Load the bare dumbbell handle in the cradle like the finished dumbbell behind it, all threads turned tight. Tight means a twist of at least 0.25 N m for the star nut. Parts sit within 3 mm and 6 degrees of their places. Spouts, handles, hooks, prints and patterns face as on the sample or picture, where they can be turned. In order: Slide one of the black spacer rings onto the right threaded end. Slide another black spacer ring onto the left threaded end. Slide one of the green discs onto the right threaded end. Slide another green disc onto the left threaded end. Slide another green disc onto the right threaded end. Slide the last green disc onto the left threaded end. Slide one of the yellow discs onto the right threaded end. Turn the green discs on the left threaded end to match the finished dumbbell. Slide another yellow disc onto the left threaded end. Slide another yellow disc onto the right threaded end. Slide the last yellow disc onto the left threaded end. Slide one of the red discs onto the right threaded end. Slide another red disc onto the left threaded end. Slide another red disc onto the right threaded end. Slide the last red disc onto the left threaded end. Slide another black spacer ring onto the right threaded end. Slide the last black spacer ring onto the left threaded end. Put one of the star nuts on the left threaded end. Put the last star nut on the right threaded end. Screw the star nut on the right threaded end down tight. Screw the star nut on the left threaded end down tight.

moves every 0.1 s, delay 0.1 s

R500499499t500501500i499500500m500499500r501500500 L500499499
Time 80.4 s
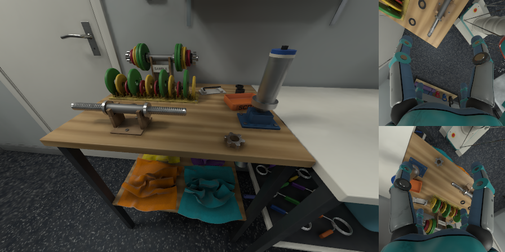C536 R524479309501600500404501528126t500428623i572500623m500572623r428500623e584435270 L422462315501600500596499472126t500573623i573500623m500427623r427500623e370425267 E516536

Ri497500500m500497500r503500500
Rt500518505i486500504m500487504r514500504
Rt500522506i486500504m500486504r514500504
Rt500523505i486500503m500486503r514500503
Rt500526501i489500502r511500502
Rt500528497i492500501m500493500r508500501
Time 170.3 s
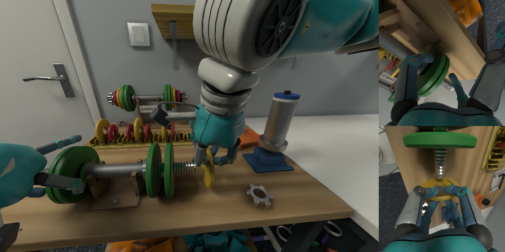C523 R510539301497594534565476573011t500488622i512500622m500512622r488500622e577479312 L441548288496587550507550414126t500598606i530500623m500401606r470500623e373493245 E486524

R495498500t501516490m503471478
R495498499t501516490m503471478
R495498499t501516491m503471478
R495498499500500499500t501516491m503471478
R494498499t501516491m503471478
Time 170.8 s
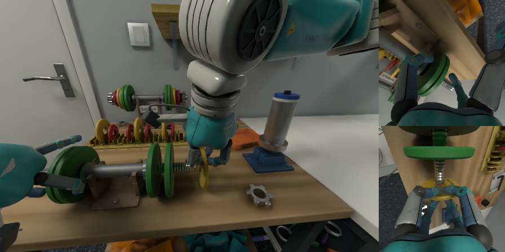C523 R507540302499594534565475572011t500488622i512500622m500512622r488500622e573479312 L441548288496587550507550414126t500598606i530500623m500401606r470500623e373493245 E486524

R494498499t501516490m503471478
R495497499t501516490m503471478
R496497498t501516490m503471478
R495498498t501516490m503471478
R494498499t501516490m503471478
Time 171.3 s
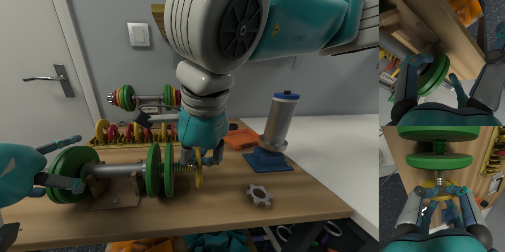C523 R504540301499594534565475572011t500488622i512500622m500512622r488500622e569479312 L441548288496587550507550414126t500598606i530500623m500401606r470500623e373493245 E486524

R495498499t501516490m503471478
R495498499t501516490m503471478
R495498498t501516490m503471478
R495498498t501516490m503471478
R497498499t501516490m503471478
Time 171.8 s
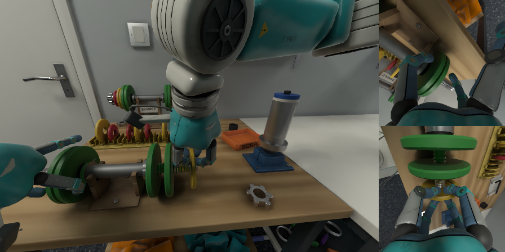C523 R501540301499594534565475572011t500488622i512500622m500512622r488500622e566480312 L441548288496587550507550414126t500598606i530500623m500401606r470500623e373493245 E486524

Rt501516490m503471478
Rt501516490m503471478
R500498499t501516490i469500475m503471478
Rt501516490m503471478
R500499499t500508496i483500490m502484491r516500491
R499499499t500499500i499500500m500499500r501500500
Rt500498500i502500500m500501500r499500500
R499499500t500497500i503500500m500503500r497500500
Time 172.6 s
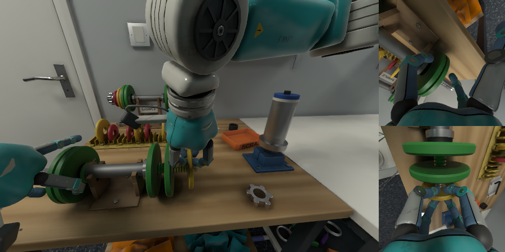C523 R500540301499594534565474572013t500487622i513500623m500513623r487500622e566480312 L441548288496587550507550414126t500598606i530500623m500401606r470500623e373493245 E486524

Rt500497499i503500499m500503499r497500499
Rt500492500i508500500m500509500r491500500
R501495498t500481500i519500500m500520500r480500500
R502488495t500484501i517500501m500518500r484500501
R505485495499499504500t500490501i512500501m500512501r489500501
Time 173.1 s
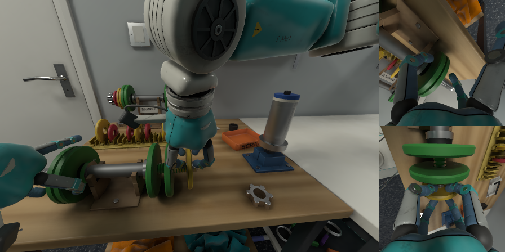C523 R500539301499594534565474572039t500473622i525500622m500525623r475500622e566479312 L441548288496587550507550414126t500598606i530500623m500401606r470500623e373493245 E486524

R509487497496497512500
R515493500493495520500i501500500m500501500
R519500503491493526500
R521504505490492528500m500499500
R521506506490492528500
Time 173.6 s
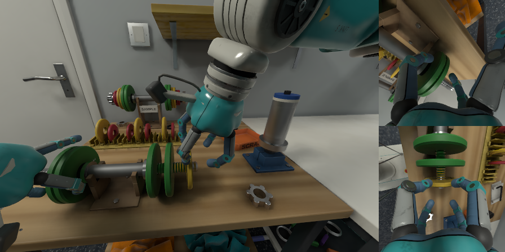C523 R506536300466591521562505579052t500467623i532500623m500533623r468500623e599483306 L441548288496587550507550414126t500598606i530500623m500401606r470500623e373493245 E486524

R515514506492494523500
R507526507496497514500e526514481
R499532507e506519493
R492527505e494521500
R486517501500500501500e487517504
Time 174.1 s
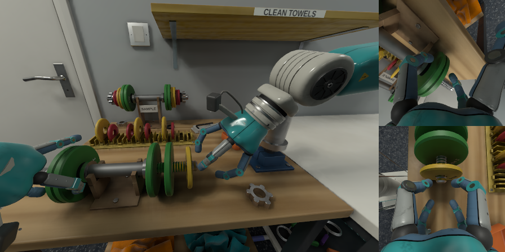C523 R510547304440580510551528581052t500467623i532500623m500533623r468500623e613492297 L441547288496587550507550414126t500598606i530500623m500401606r470500623e373493245 E486524

R481506499e483512507
R478500498500500500500
R477499498t500499500
R479499497i501500500
R482498498
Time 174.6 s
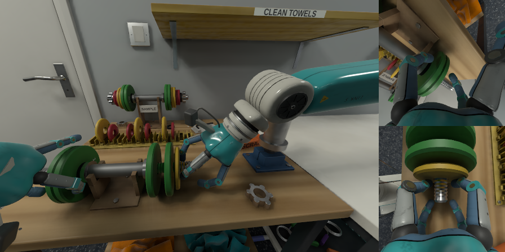C523 R500551304440579509551529581051t500468623i532500623m500533623r468500623e602497301 L441547288496587550507550414126t500598606i530500623m500401606r470500623e373493245 E486524

R487498498i502500501
hold
R498498499t500498500
hold
Rt500497501
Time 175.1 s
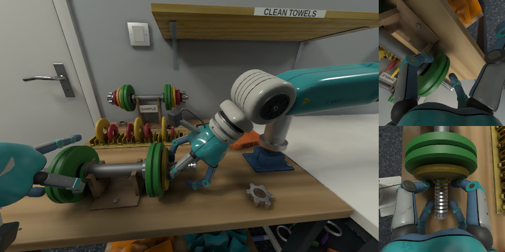C523 R495551303440579510551529581051t500468623i532500623m500533623r468500623e599499302 L441547288496587550507550414126t500598606i530500623m500401606r470500623e373493245 E486524

Ri503500501 Li494500502r506500502
Li490500499r510500499
Li489500498r510500498
Ri503500500 Li488500496r512500496
Li489500497r511500497
Rt500497500 Li490500497r510500497
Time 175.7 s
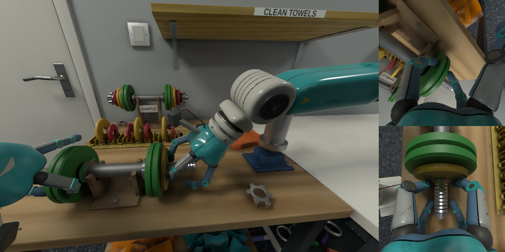C523 R495551303440579510551529581052t500467623i533500623m500533623r468500623e599499302 L441547288496587550507550414126t500598606i519500622m500401606r482500621e373493245 E486524

Li489500496r509500497
Li488500494r510500496
hold
Ri501500500 Li489500494r511500495
Rt500499501
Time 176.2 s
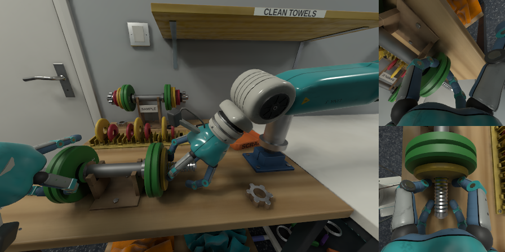C523 R495551303440579510551529581053t500466623i534500623m500533623r468500623e599499302 L441547288496587550507550414126t500598606i517500622m500401606r484500621e373493245 E486524

hold
Ri499500500
L500498499
Rt500499500 L500497499499500500500
Rt500500499 L500494500497500500500
L500492501495500500500
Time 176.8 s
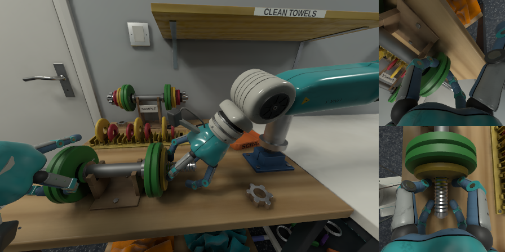C523 R495551303440579510551529581053t500466623i533500623m500533623r468500623e599499302 L441546288496588548507548413126t500598606i517500621m500401606r484500621e373492246 E486524

L499489502493500499500
Rt500501500 L499486504490500499500
L500485506489500499500
L500486508488500499500
L500487509488500499500
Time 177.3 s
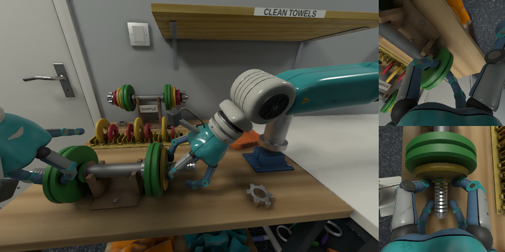C523 R495551303440579510551529581052t500467623i533500623m500533623r468500623e599499302 L441540290497595530508530405126t500598606i517500621m500401606r484500621e374485249 E486524

L499488510489500499500
L499489512489500499500
L499490513489500499500
L499492514489500500500i489500495
L499494514488500500500
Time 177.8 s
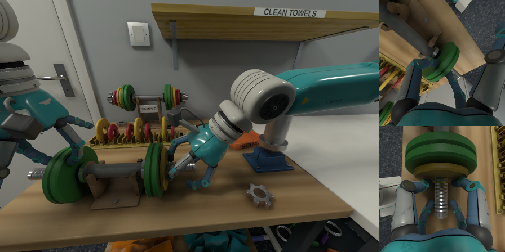C523 R495551303440579510551529581052t500467623i533500623m500533623r468500623e599499302 L440536296499600509509509401126t500598606i517500621m500401606r484500621e379480255 E486524

L499496514488500499500
L499498514489500499500
L499500514489500499500
L500502515489500499500
L500503514489500499500
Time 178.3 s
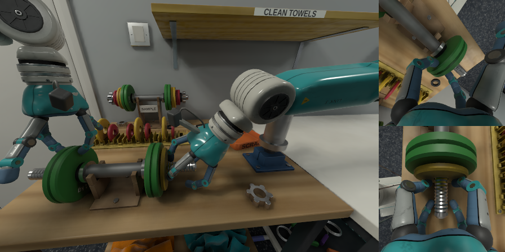C523 R495551303440579510551529581052t500467623i533500623m500533623r468500623e599499302 L440536304501599486509486401126t500598606i517500622m500401606r484500622e387481262 E486524

L499505513489500499500i490500495
L499507512489500499500
L499509511489500500500
L499510510489500500500
L500511509489500499500
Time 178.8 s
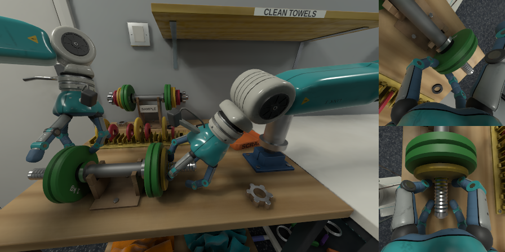C523 R495551303440579510551529581052t500467623i533500623m500533623r468500623e599499302 L439541310503593464508464407126t500598606i517500622m500401606r484500622e398484269 E486524

L500511507490500499500r511500494
L500509504492500500500
L500506502494500500500
L500504501497500500500
L500502500499500500500
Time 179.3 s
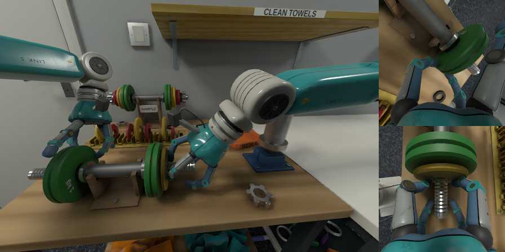C523 R495551303440579510551529581052t500467623i533500623m500533623r468500623e599499302 L439546312504587451507451413126t500598606i517500622m500401606r484500621e408487273 E486524

hold
L500499500
hold
hold
hold
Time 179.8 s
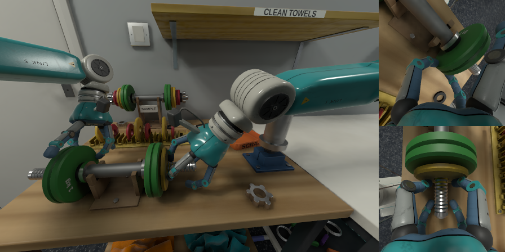C523 R495551303440579510551529581052t500467623i533500623m500533623r468500623e599499302 L439547312504587451507450413126t500598606i517500622m500401606r484500621e408488273 E486524

hold
hold
Li506500499r494500499
hold
hold
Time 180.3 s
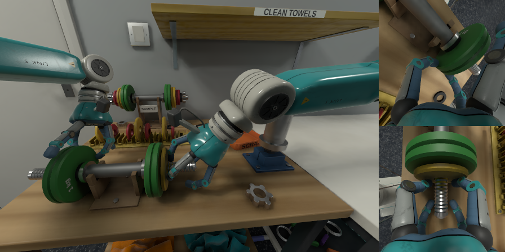C523 R495551303440579510551529581052t500467623i533500623m500533623r468500623e599499302 L439547312504587451507450413126t500598606i518500621m500401606r482500621e408488273 E486524

Li507500500r494500499
Li510500502r491500502
Li508500502r491500502
Li505500502r494500503
hold
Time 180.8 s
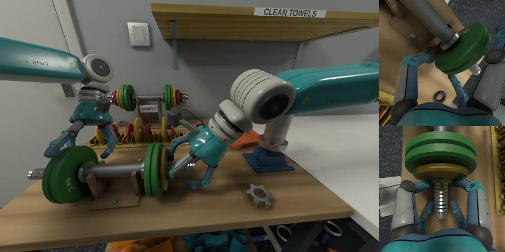C523 R495551303440579510551529581052t500467623i533500623m500533623r468500623e599499302 L439546312504587451507451413126t500598606i530500622m500401606r471500622e408488273 E486524

hold
L499494503502500500500
L499489508505500501500
L499483513510500501500
L499478516515500501500
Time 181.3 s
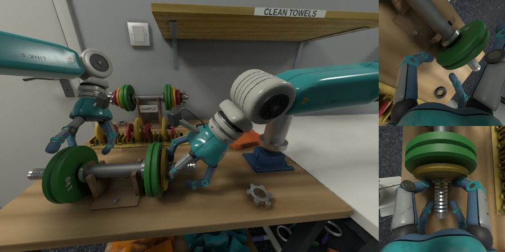C523 R495551303440579510551529581052t500467623i533500623m500533623r468500623e599499302 L439543315504591458508458410126t500598606i530500623m500401606r470500623e407485273 E486524

L498474517521500502500
L498474515523500502500
L499478511518500501500
L500486507512500501500
L500493503
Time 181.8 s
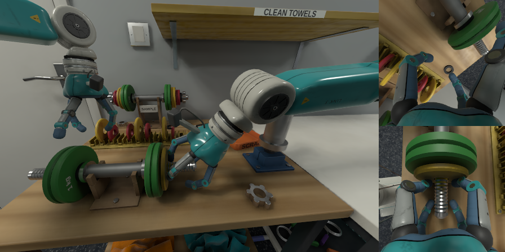C523 R495551303440579510551529581052t500467623i533500623m500533623r468500623e599499302 L438532324500600491509491401126t500598606i530500623m500401606r470500623e397477269 E486524

L500497500
hold
hold
R504497499t500504500i495500500m500495500r505500500 L497498502502496499500t500473516i496500500m500534517r504500500
R507494499 L494497506504489499500t500463518m500538517
R507485497t500504500i495500500m500495500 L491497509505477500500r504500500
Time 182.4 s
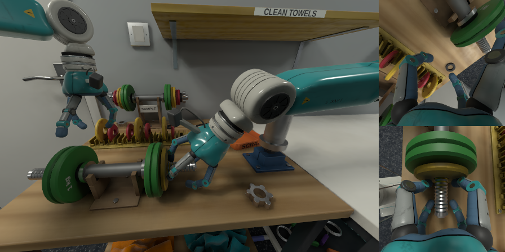C523 R496550303440579510551529581049t500469623i531500623m500531623r469500623e600498302 L437531325501600494513493401126t500586614i529500623m500415616r471500623e396476268 E486524

R507475496i498500500m500498500r501500500 L490496511506466500500t500480504m500519503
R506468496500500499500t500506498i491500497m500490497r509500497 L490496510506459499500t500488501m500514501
R503466497501500498500t500503500i498500500m500498500r502500500 L491496508504457499500t500489500m500513500
R497472505502501496500t500506498i490500497m500490497r510500497 L492497508503456498500t500487500m500513500
R492480515504502493500t500499501i502500501m500503501r498500501 L493497508503455497500t500486500m500512500
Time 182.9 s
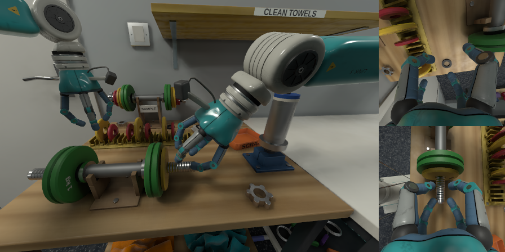C523 R499536302442581511552527581035t500475622i524500622m500523622r476500622e601488304 L432530331503600504574501432092t500553623i526500623m500448623r474500623e393476267 E486524

R486487525506503489500i502500501r498500501 L493497507503455497500t500487500m500512500
R482492532507505487500 L493497506503456497500t500488500m500512500
R480494535508505486500e457482514 L494497506503456496500t500488500m500512500
R480495536508505486500 L495497506503455495500t500488500m500512500
R480495536508505486500 L495497505503455495500t500492500m500512500
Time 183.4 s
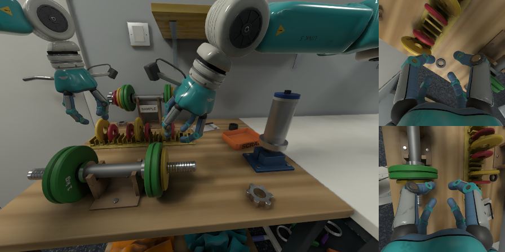C523 R490531319462589525561504579038t500474623i525500623m500526623r475500623e580479312 L428529336502599512599496511056t500534623i526500623m500464623r474500623e391476266 E486524

R480495536508505486500 L495497505503455494500t500494498i491500497m500508498r509500497
R481495535508505486500 L494497506503456494500t500497500i499500500m500502500r500500501
R481497534508504487500 L494497506503456493500t500495498i494500498m500506498r506500498
R484500531507503489500 L495497506503456492500t500488496i487500495m500516494r514500494
R488502528505503492500 L495498506503456492500t500499500i499500501m500502500r501500500
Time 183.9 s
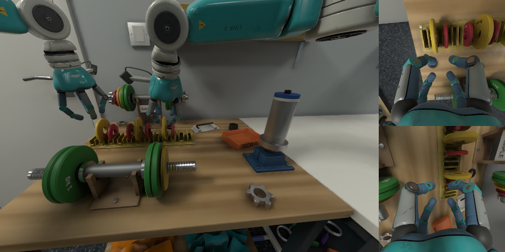C523 R480530339489591540565477572039t500474623i525500623m500526623r475500623e556473312 L425528339501598519557483581037t500525622i522500621m500475622r479500622e390477265 E486524

R493506524503502495500 L495499507503456492500t500503502i506500503m500497502r493500502
R496509519502501498500 L495500507503456491500i510500504
R498508512 L496501507503456491500
R499505506 L497502507503456490500
L497504509502457490500
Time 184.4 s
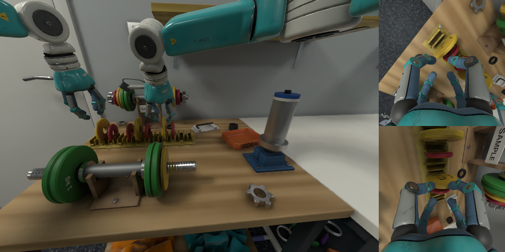C523 R477534350496590544565469569039t500474623i526500623m500526623r475500623e549475310 L422529344499597525475476594037t500525623i525500623m500475623r475500623e391480265 E486524

R501499500 L497506509502460490500
L499507509502469492500
L499507508501479494500
L500503504500489497500
hold
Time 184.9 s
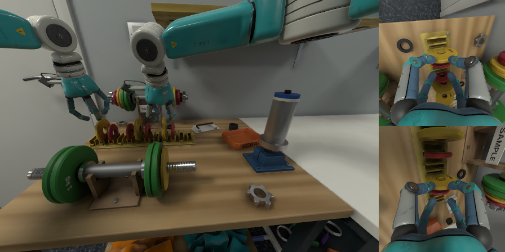C523 R478534351496590544565469569039t500474623i526500623m500526623r475500623e549475310 L420533349498596526424481563038t500526623i525500623m500475623r474500623e395483267 E486524

L500498499
hold
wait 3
R499502501500500499500 L500502500
R499506503 L500507501
R499510504 L500511502
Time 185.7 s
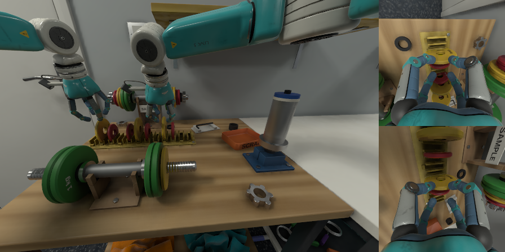C523 R477535351496590544565469569039t500474623i526500623m500526623r475500623e548476310 L420534349498596526424481562038t500526623i525500623m500475623r474500623e396484268 E486524

R499511505 L500511502
R500509505 L500510502
R500507503 L500508502
R500504501 L500504501
R500500500
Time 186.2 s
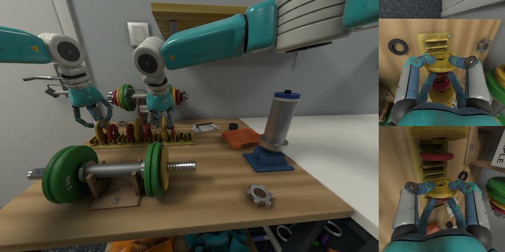C523 R477541354497590544565469569039t500474623i526500623m500526623r475500623e547479309 L420540351498597526424482562038t500526623i525500623m500475623r474500623e398486268 E486524

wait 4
L501498499
hold
hold
Rt500503500i496500500m500496500r503500500 Lt500495500i495500500m500504500r504500500
Rt500511500i488500500m500489500r511500500 Lt500488500i487500500m500512500r512500500
Rt500511500m500488500 Lt500487500
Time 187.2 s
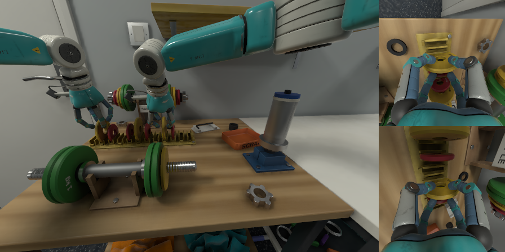C523 R477541354497590544565469569033t500477623i523500623m500523623r477500623e547479309 L420540351498597526424482562030t500521624i522500624m500478623r477500623e398486268 E486524

Rt500512500i488500500m500488500r512500500 L500498499t500491500i491500500m500512500r512500500
Rt500503499i494500498m500494498r505500498 Lt500493497i490500495m500510496r510500496
Rt500510495i484500491m500485492r515500492 Lt500487492i481500488m500519489r518500489
Rt500517488i474500481m500475482r525500482 Lt500482488i474500482m500524483r524500483
Rt500521486i470500478m500471479r529500479 L501497499i476500484r522500485
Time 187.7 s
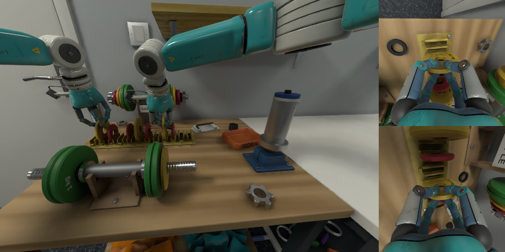C523 R477541354497590544565469569013t500487622i513500622m500513622r487500622e547479309 L420541351498597526424482562012t500512622i512500622m500487622r487500622e398486268 E486524

Rt500519487i472500479r527500480 Lt500486492i479500487m500519488r519500488
Rt500518488 Lm500520487
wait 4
R500496498 L500495498
hold
hold
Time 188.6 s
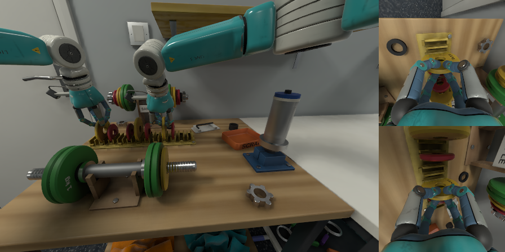C523 R477541354497590543565469569011t500488621i512500622m500512622r488500621e547479309 L420540350498597526424482562011t500512622i512500622m500487622r487500622e398486268 E486524

hold
R500493499 L500489499
R500488498 L501481496
R500481497 L502475485
R500474494 L502474472500502501500t500484489i476501484m501523484r522501485
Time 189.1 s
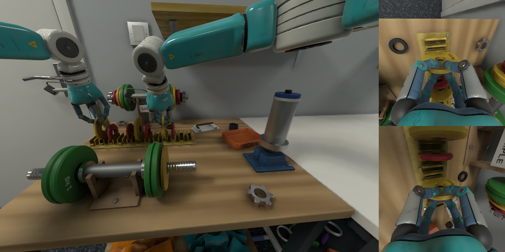C523 R477538354497590543565469569011t500488621i512500622m500512622r488500621e547477309 L421535349498597526424482562011t500512622i512500622m500487622r487500622e395483267 E486524

R501471483 L501480466498516505500t500482488i474501482m501525482r525501483
R503471471 L500488468497531508500t500480486i471501479m501528479r527501480
R507473466 L499493474496540510500i471501479m501528479r527501480
R510477464 L498495480495544510500i471501479m501528479r527501480
R517485467 L497496483495546509500i471501479m501528479r527501480
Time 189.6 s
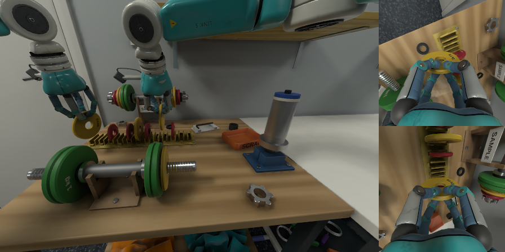C523 R479525342496590544565469569011t500488621i512500622m500512622r488500621e553468311 L421529334498597522465478591010t500511622i512500622m500488622r487500622e384479260 E486524

R525492471 L497497484495546509500
R532500473 L496497485494546508500
R535505474499500500500 L496497486494546507500
R536508472499499500500 L495498486494546506500
R534509470499497500500 L495499485493547505500
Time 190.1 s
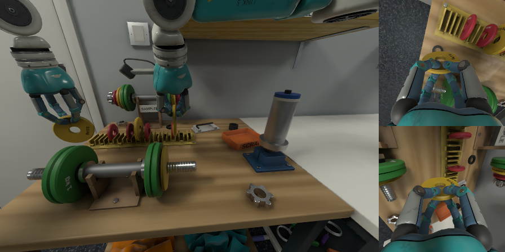C523 R494524326496590543565470570011t500488621i512500622m500512622r488500621e569467313 L418529326499599513551490586010t500511622i512500622m500488622r487500622e381476257 E486524

R533510468498497499500 L495499485493547503500
R531511466496499499500 L494499485493546502500
R522512468495502499500 L493499485493546501500t500481487i471501478m501528478r527501479
R513513472494504499500 L494499485493547500500
R505514476 L493500485492547498500
